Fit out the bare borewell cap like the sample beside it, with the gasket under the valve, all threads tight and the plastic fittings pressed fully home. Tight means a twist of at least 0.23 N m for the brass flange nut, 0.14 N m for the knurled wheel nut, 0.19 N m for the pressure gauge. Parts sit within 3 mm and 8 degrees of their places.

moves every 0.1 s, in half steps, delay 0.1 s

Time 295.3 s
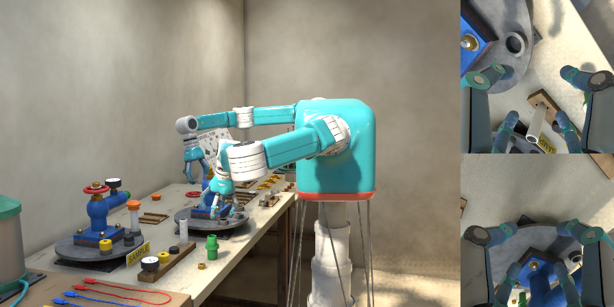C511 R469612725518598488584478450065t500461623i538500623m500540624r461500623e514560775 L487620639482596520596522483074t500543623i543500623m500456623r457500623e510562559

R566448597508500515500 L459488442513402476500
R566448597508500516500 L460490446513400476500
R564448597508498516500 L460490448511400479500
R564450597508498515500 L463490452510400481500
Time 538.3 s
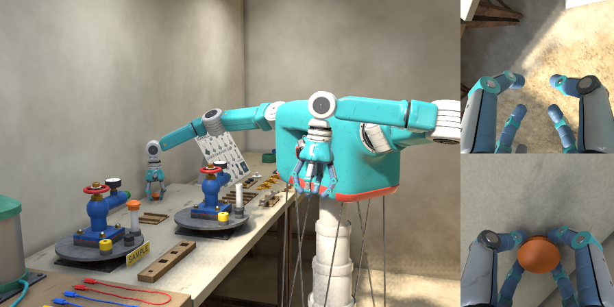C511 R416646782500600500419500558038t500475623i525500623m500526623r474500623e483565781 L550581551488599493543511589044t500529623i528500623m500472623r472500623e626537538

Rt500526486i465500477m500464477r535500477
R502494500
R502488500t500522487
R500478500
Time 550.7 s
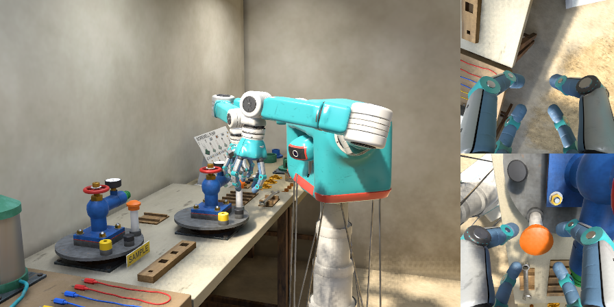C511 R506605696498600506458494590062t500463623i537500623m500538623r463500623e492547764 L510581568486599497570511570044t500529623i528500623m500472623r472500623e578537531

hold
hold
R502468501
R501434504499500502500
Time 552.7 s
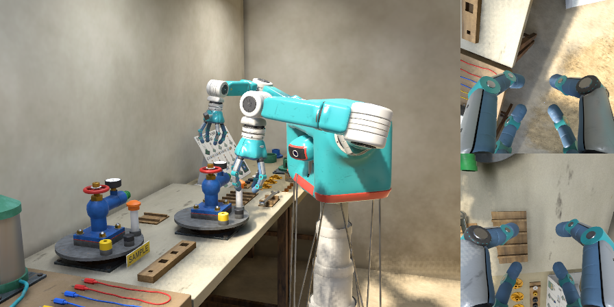C511 R480581755486599498458496591062t500463623i537500623m500538623r462500623e534534812 L510581568486599497570511570044t500529623i528500623m500472623r472500623e578537531

hold
hold
hold
hold
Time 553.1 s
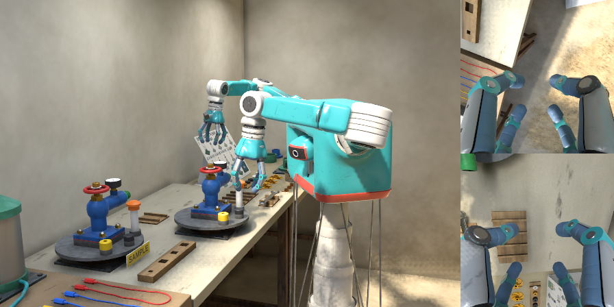C511 R480581755486599498458496591062t500463623i537500623m500538623r462500623e534534811 L510581568486599497570511570044t500529623i528500623m500472623r472500623e578537531

hold
hold
hold
hold
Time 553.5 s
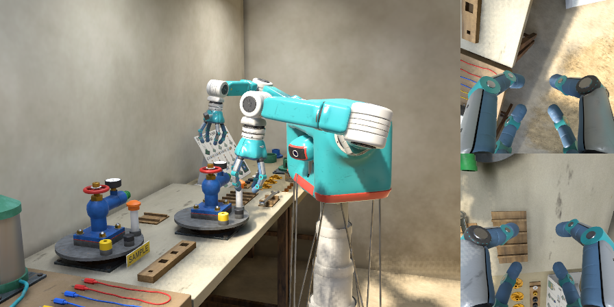C511 R480581755486599498458496591062t500463623i537500623m500538623r462500623e534534811 L510581568486599497570511570044t500529623i528500623m500472623r472500623e578537531

done
